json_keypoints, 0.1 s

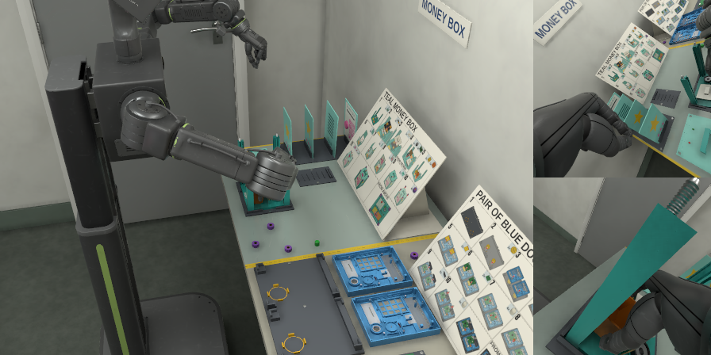R 361 17 46, -17 7 -98, -9 99 8, 59, tips 13 3 104, 18 76 105, 5 73 105, -9 34 55, -18 33 50. L 424 324 320, 1 1 -100, -88 48 0, 0, tips 10 -33 104, 16 -40 105, 5 -37 58, -8 -34 51, -18 -34 46. Base. Camera 130 -1380 1092, 15 80 -58, 98 -20 -2
{"right": {"points": [380.6, 9.5, 164.1, 364.2, -21.9, 42.8, 357.3, 56.6, 49.2], "thumb": [12.7, 2.5, 104.3], "index": [18.0, 75.6, 105.0], "middle": [5.4, 72.9, 105.3], "ring": [-8.6, 33.8, 55.3], "little": [-18.4, 32.8, 50.3]}, "left": {"points": [423.2, 323.2, 439.7, 415.4, 328.6, 319.6, 432.9, 319.0, 319.7], "thumb": [10.2, -32.8, 103.6], "index": [16.4, -40.0, 104.6], "middle": [5.3, -36.7, 57.8], "ring": [-8.1, -34.4, 51.3], "little": [-18.0, -34.0, 46.3]}, "base": [0.0, 0.0, 0.000]}

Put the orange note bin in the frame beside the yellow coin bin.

{"right": {"points": [378.1, 17.1, 165.3, 364.9, -25.8, 44.4, 357.5, 68.3, 48.8], "thumb": [12.6, 2.2, 104.7], "index": [20.8, 88.4, 103.0], "middle": [-2.3, 90.7, 106.2], "ring": [-8.7, 33.9, 54.6], "little": [-18.2, 32.8, 50.5]}, "left": {"points": [425.0, 325.5, 438.4, 417.1, 330.6, 318.4, 434.6, 321.0, 318.5], "thumb": [11.6, -35.7, 103.5], "index": [17.2, -41.4, 104.3], "middle": [5.2, -36.7, 57.7], "ring": [-8.1, -34.4, 52.0], "little": [-17.7, -34.0, 46.3]}, "base": [0.0, 0.1, 0.000]}
